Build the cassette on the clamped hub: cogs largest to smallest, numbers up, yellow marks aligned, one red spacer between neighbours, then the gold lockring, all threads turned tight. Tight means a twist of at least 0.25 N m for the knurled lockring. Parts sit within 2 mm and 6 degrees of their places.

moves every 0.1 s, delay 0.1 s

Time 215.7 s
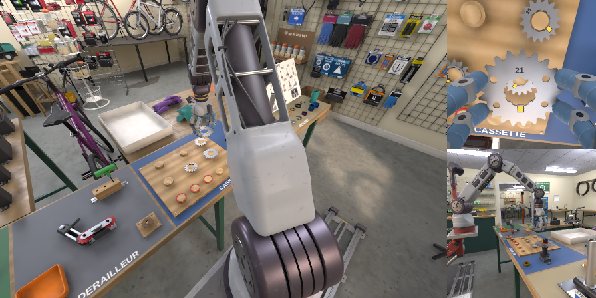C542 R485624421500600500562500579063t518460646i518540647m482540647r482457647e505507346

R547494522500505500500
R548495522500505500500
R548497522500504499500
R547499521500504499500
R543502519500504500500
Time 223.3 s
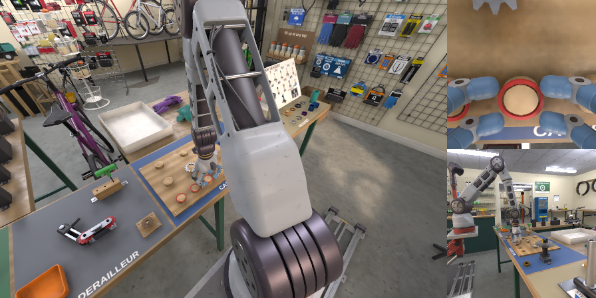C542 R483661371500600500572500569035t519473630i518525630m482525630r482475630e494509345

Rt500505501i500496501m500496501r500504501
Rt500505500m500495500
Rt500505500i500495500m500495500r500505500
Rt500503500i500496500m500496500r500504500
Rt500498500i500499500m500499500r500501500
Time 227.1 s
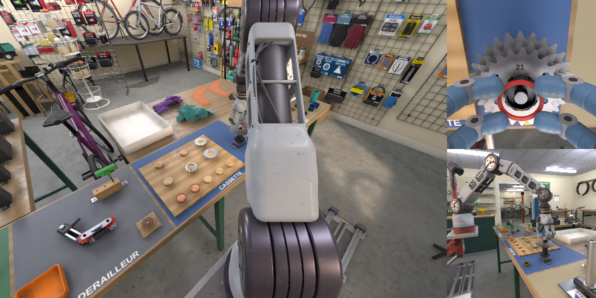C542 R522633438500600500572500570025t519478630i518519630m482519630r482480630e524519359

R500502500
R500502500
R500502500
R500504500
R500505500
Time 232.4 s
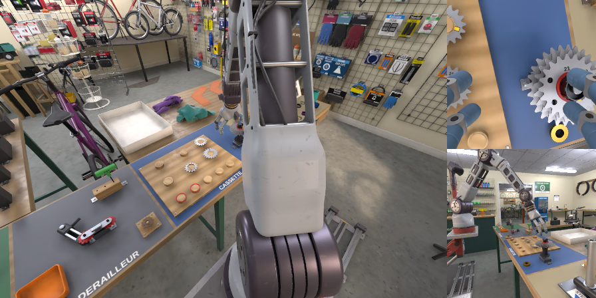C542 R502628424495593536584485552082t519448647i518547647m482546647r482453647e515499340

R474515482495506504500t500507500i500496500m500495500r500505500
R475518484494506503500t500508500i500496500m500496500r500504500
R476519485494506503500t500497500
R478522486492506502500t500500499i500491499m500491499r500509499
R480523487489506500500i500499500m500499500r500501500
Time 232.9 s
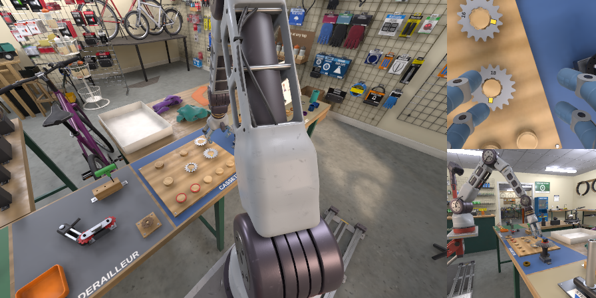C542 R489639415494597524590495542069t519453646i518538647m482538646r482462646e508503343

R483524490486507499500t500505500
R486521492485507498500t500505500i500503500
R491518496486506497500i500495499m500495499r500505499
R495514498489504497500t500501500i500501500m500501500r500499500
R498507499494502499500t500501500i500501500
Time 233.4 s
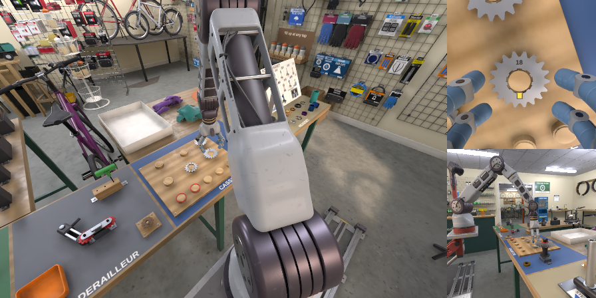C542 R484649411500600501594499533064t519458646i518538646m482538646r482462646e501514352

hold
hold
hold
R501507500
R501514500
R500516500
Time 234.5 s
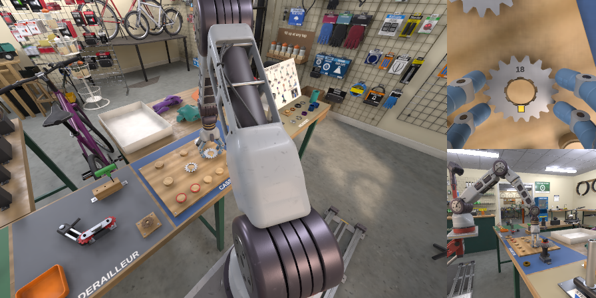C542 R484657411500600500594500533065t519459646i518540647m482541647r482459647e500519356

Rt500502500i500498500m500498500r500502500
Rt500505500i500495500m500495500r500505500
Rt500508500i500491500m500491500r500509500
Rt500510500i500494500m500489500r500502500
Rt500502499m500496499r500504499
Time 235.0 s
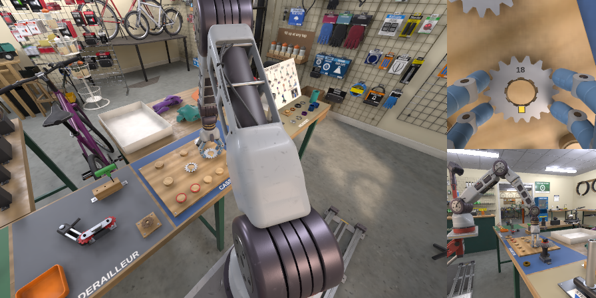C542 R484656411500600500594500533053t519466647i518535647m482535647r482463647e500519356

Rt500507499i500488498m500489498r500513498
Rt500508499i500487498m500488498r500514498
Rt500509499i500486498m500486498r500516498
Rt500510498i500485497m500485497r500517497
Ri500483496m500483496r500518496
Rt500511498i500482496m500482496r500520496
R500501500t499512497i500480495m500481495r500521495
R501495500t499513497i500479495m500479495r500523495
R502487501
R505474503500497500500
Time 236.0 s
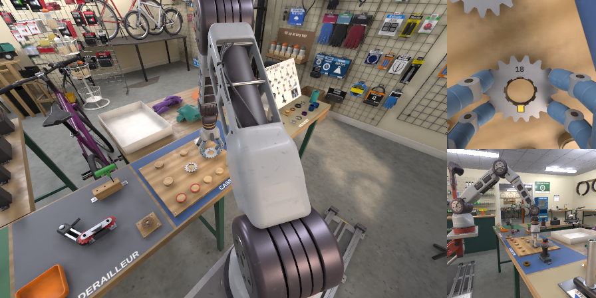C542 R484653411500600500594500533051t519467646i518534647m482534647r482464647e501517355

R509466507500494500500
R517460512500492500500
R525460517500490500500
R532463521500489500500
R535468525499489499500
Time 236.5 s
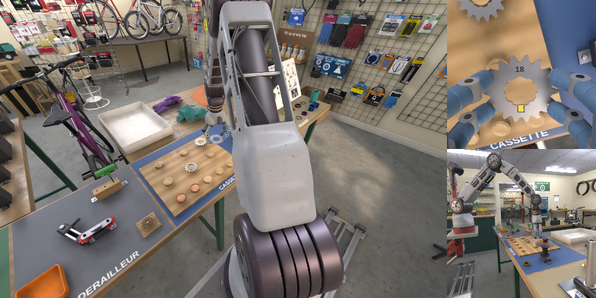C542 R495633419499600500588500548051t519467646i518534647m482534647r482464647e509508349

R538473527499489499500
R540478528500489500500
R541484528500489500500
R539491527500490500500
R532502521500491500500
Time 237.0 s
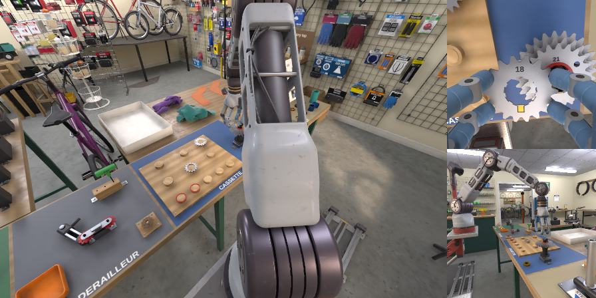C542 R518622435500600500575500566051t519467646i518534647m482534647r482464647e521512353

R522509515500493500500
R511512508501496500500
R503511502
R500509500
R499506500
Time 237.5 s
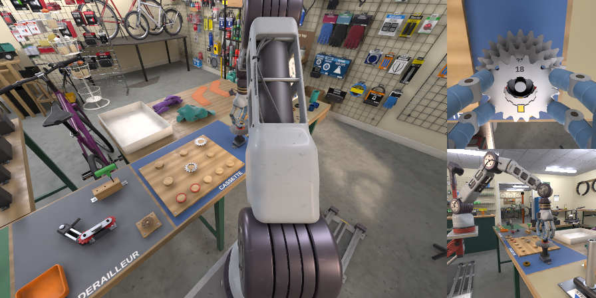C542 R522628438500600500571500570051t519467646i518534647m482534647r482464647e524516357

R500502500
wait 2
R500500500
R500501500
hold
R500501500
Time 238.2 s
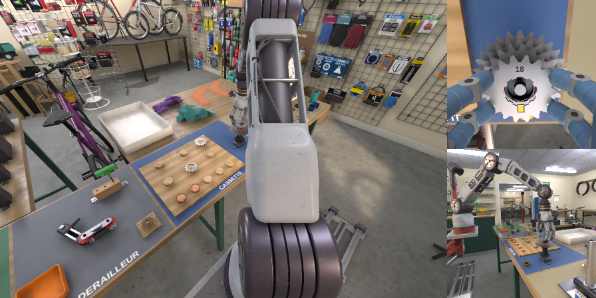C542 R522629438500600500571500570051t519467646i518534647m482534647r482464647e524517357

R500502500
R500504500
R500505500
R500505500
R500504500
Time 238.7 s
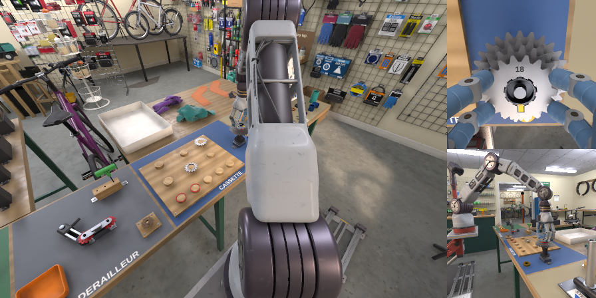C542 R522631438500600500571500570051t519467646i518534647m482534647r482464647e524518358

R500504500
R500504500
R500504500
R500503500
R500502500
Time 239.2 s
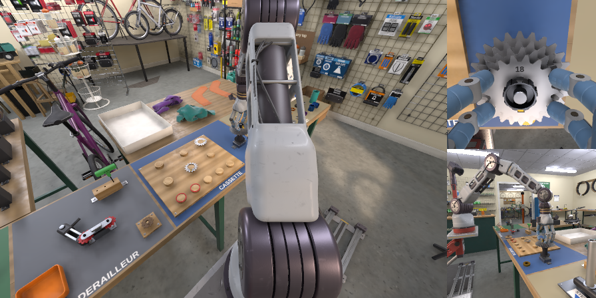C542 R522633438500600500571500570051t519467646i518534647m482534647r482464647e524519359

hold
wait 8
Rt499512498i500480496m500480496r500521496
Rt499501502i500493501m500493501r500508501
Rt499481504i500515504m500515504r500486504
Rt499466501i500534501m500534501r500468501
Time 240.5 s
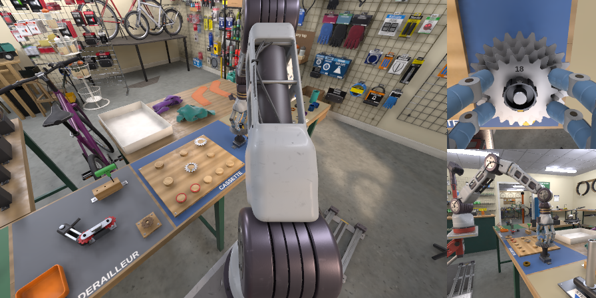C542 R522633438500600500571500570056t518463649i518535649m482535649r482463649e524519359

Rt500464498i500539498m500539498r500463498
hold
Rt500491498
Rt500498500
Rt500498499
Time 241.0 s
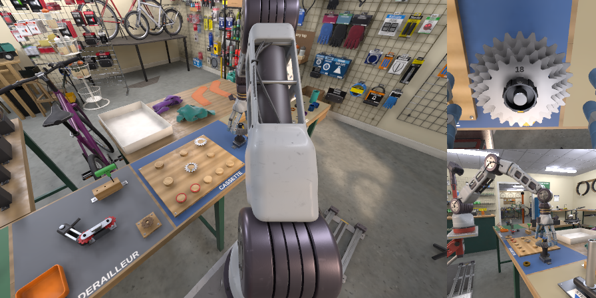C542 R522633438500600500571500570126t518427647i518573647m482573647r482427647e524519359

hold
R498496497
R493487491
R487483481503500500500
R479487468510500500500
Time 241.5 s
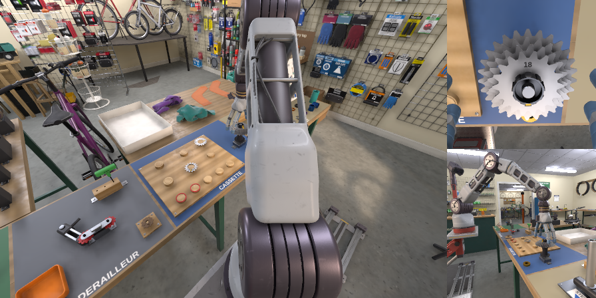C542 R518628432500600504572497570126t518426646i518574647m482574647r482427647e522513354

R474493458515500501500t500505501i500497500m500497500r500503500
R472499455517500502500t500508501i500494500m500494500r500506500
R472504456514500502500t500511500i500491500m500491500r500509500
R471506456507500503500t500510500i500490500m500490500r500510500
R472508457t500508499i500490499m500490499r500510499
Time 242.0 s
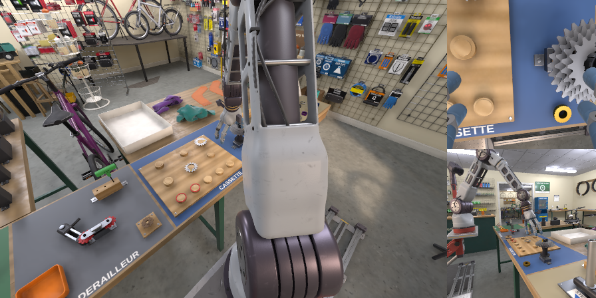C542 R504628411496596527572484567110t518438647i518564647m482564647r482437647e515495335

R472510458497500501500t500506500i500490500m500490500r500510500
R472511459494499501500t500505500i500490500m500490500r500510500
R473512459493499501500t500505500i500489500m500489500r500511500
R473512459493500501500t500506500i500489499m500489499r500511499
R472514459493500500500t500508500i500489494m500489494r500511494
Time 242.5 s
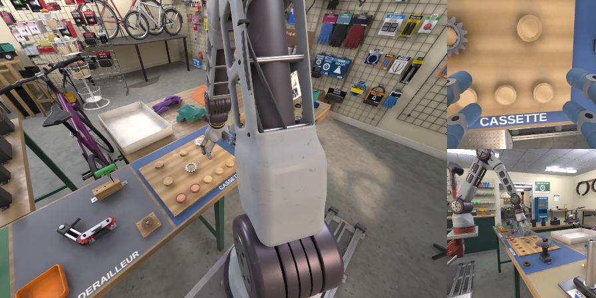C542 R488635385495598517572492569081t518448647i518546646m482545646r482455646e507492329

R473516460493500499500t500508500i500489490m500489490r500511490
R473517461492500499500t500508498i500489487m500490487r500510487
R474518462492500499500t500508493i500491489m500491489r500509489
R475520463492500498500t500509491i500496494m500496494r500503494
R478520468493500498500t500509488i500498498m500497498r500502498
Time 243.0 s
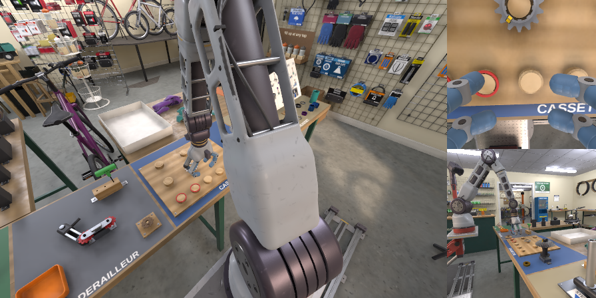C542 R474646364498600503572499570052t518463639i518531631m482531631r482469631e495495329

R484518477496500498500t500509490i500499499m500499499r500501499
R490513486498500499500t500505499i500495498m500497498r500504498
R496506494t500496505i500499500m500500499r500501500
R500501499499500500500t500498499
Rt500502496m500500501
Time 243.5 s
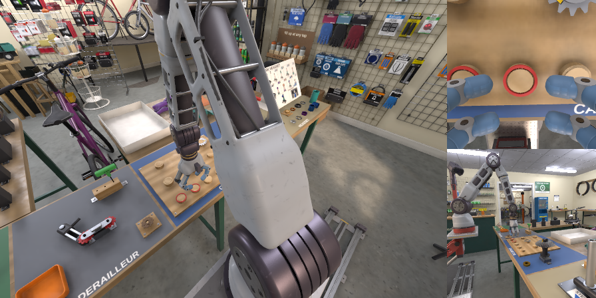C542 R471650358500600500572500570047t518466636i518529631m482530630r482471631e488499331

Rt500504497i500496498m500495499r500505498
R500505500t500502498i500497500m500498501r500503500
R499515500t500503498m500498500
R499523499
R500524500t500504499m500499500
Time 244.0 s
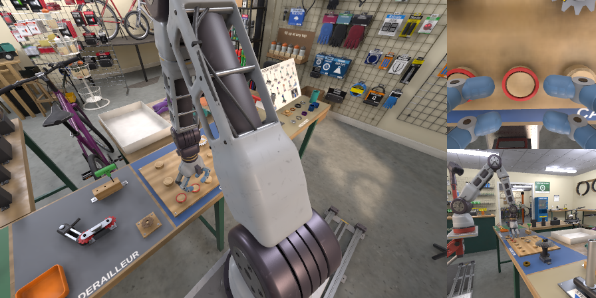C542 R471657358500600500572500570039t518471630i518526631m482527630r482473631e486503335

R500519500i500496499m500497499r500504499
R500511500t500501500i500501500m500499500r500501500
R500505500i500501500
Rr500498500
Rr500499500
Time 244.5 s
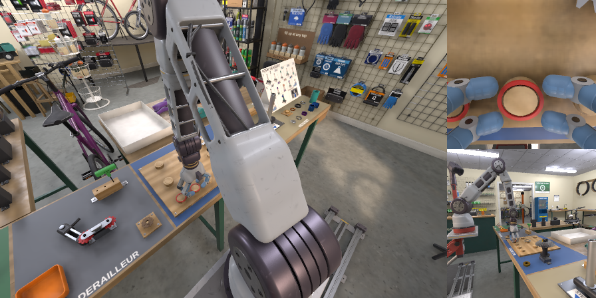C542 R470662358500600500572500570037t518473630i518526630m482526630r482474631e484508338

Rt500502500i500499500m500499500r500502500
Rt500505500i500495500m500496500r500505500
Rt500505500m500495500
Rt500504500i500495500r500505500
Ri500495500m500496500r500504500
Rt500502500m500497500
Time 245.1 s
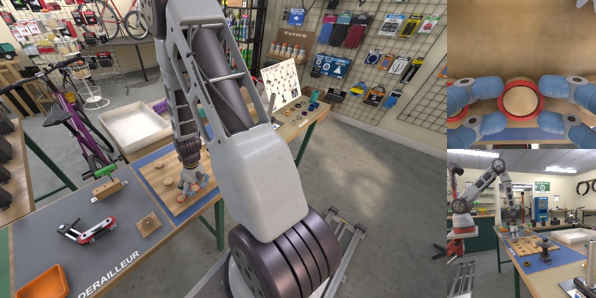C542 R470662358500600500572500570026t518479630i518520630m482521630r482480631e484508338

Rt500499499i500498499m500498499r500502499
Rt500501499i500496498m500495498r500505498
Rm500496498
Rm500496498
Rt500501499
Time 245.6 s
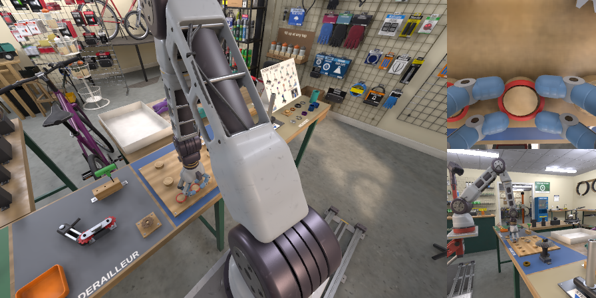C542 R470662358500600500572500570025t518478630i518519630m482520630r482480631e484507338

hold
hold
R500493501
R502485502
R506476508
R510470516
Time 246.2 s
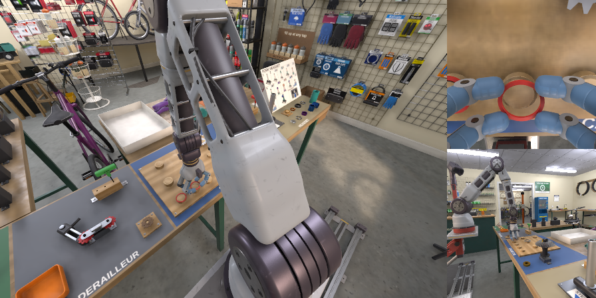C542 R472654361500600500572500570025t518478630i518519630m482520630r482480631e487503335

R517467526
R522468533
R525472538
R527476540
R528479542
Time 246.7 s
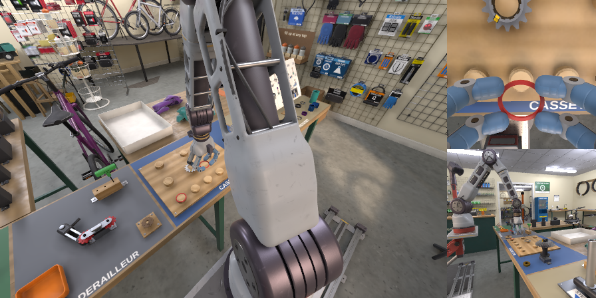C542 R483639378500600500572500570025t518478630i518519630m482520630r482480631e501496332

R528482543
R528486544
R529487544
R529488544
R529491544
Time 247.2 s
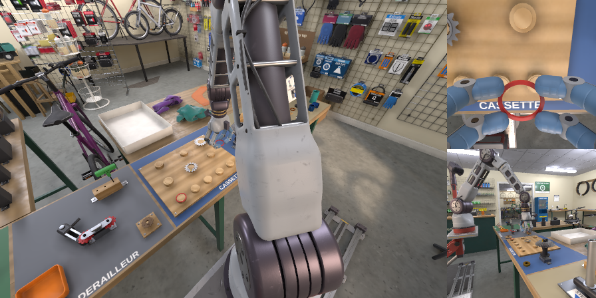C542 R499631402500600500572500570025t518478630i518519630m482520630r482480631e512499339

R530493545m500497499
R530495545
R530497545
R529500544
R526504540
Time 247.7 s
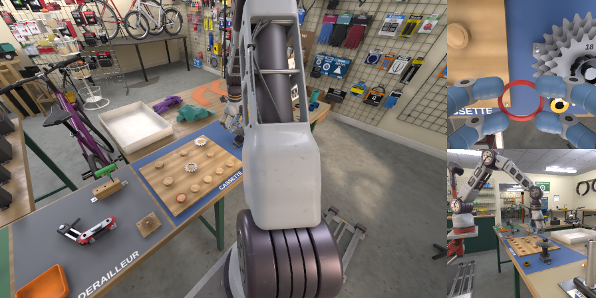C542 R515628427500600499572501570025t518478630i518519630m482520630r482480631e520510351

R522508533
R515510522501501500500
R508511512
R502507505
hold
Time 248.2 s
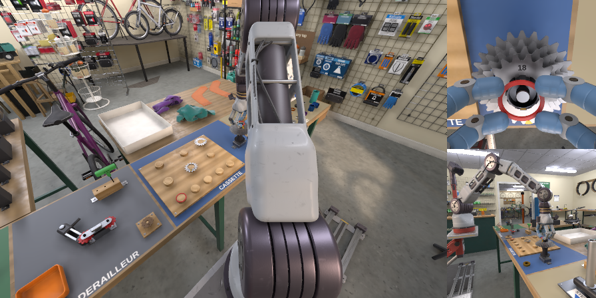C542 R522633438500600500572500569025t518478630i518519630m482520630r482480631e524519359

hold
R500500500
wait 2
R500501500
hold
R500502500r500505498
R500503500
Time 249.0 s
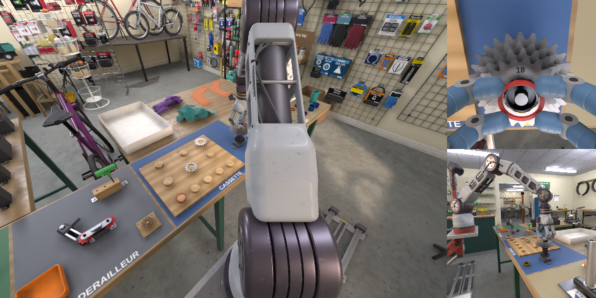C542 R522633438500600500572500569025t518478630i518519630m482520630r482480631e524519359

R500505500
R500506500r500505497
R500506500
R500506500
R500505500
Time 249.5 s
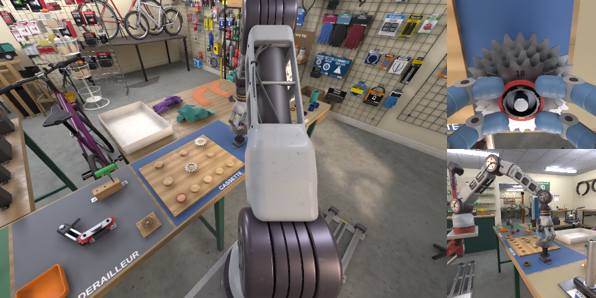C542 R522636438500600500572500569025t518478630i518519630m482520630r482480630e524520360

R500503500
hold
hold
R500501500500499500500i500498499m500498499r500503499
Rt500501500i500499500m500499500r500501500
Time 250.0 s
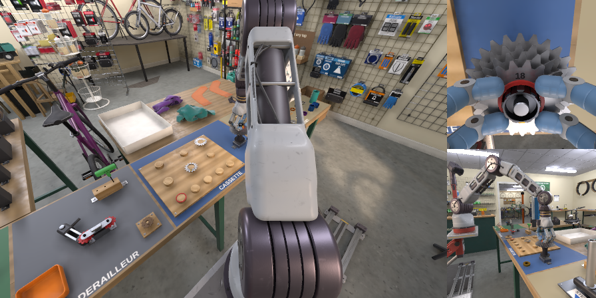C542 R522637438500600500572500570025t518478630i518519630m482520630r482480630e524521360

Rt500499500i500501500m500501500r500499500
R500500500500501500500
R500498500t500498500i500502500m500502500r500498500
R500494500t500498500i500502500m500502500r500498500
R500488500t500495500i500506500m500506500r500494500
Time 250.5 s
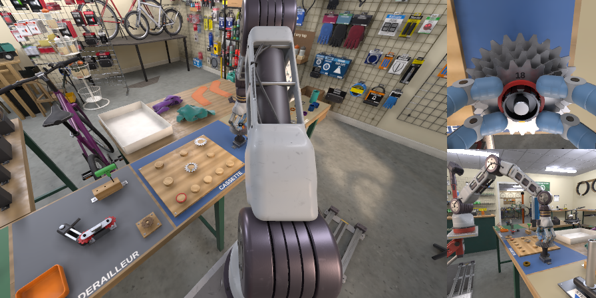C542 R522635438500600500572500569029t518476630i518521630m482522630r482478630e524520360

R500484500i500506500m500506500
R500484500t500497501
R500487500
R500493500
hold
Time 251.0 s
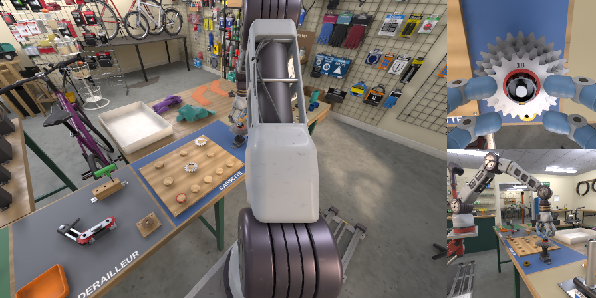C542 R522629438500600501572500569039t518472631i518527630m482527630r482473630e524517357

hold
Ri500501501m500501501r500499501
Rt500495505i500506506m500506506r500494506
Rt500482514i500520515m500520515r500480515
Rt500465516i500535516m500535516r500465516
Rt500464510i500538509m500538509r500462509
Rt500475502
